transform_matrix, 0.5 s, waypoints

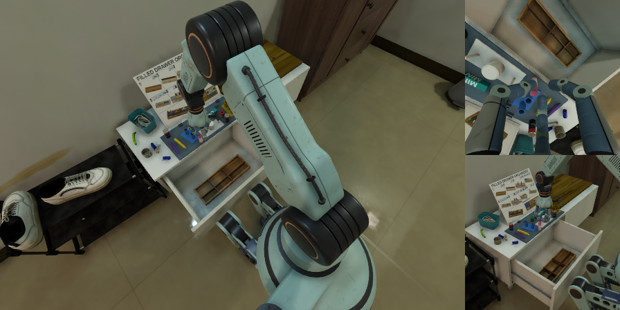R 515 -54 357, -8 5 -100, -19 98 6, 24, tips 0 -20 147, 17 10 147, -18 10 147. Base. Camera 71 167 1051, 34 -32 -89, -68 -73 0
matrix: -0.978 -0.190 -0.080 0.515 -0.194 0.980 0.046 -0.054 0.070 0.060 -0.996 0.357; gripper: 0.024; thumb: 0.000 -0.020 0.147; index: 0.017 0.010 0.147; middle: -0.018 0.010 0.147
base: 0.000 0.000 0.000

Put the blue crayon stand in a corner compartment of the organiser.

matrix: -0.967 -0.252 -0.046 0.623 -0.254 0.966 0.048 -0.028 0.032 0.058 -0.998 0.342; gripper: 0.023; thumb: 0.000 -0.020 0.146; index: 0.017 0.010 0.146
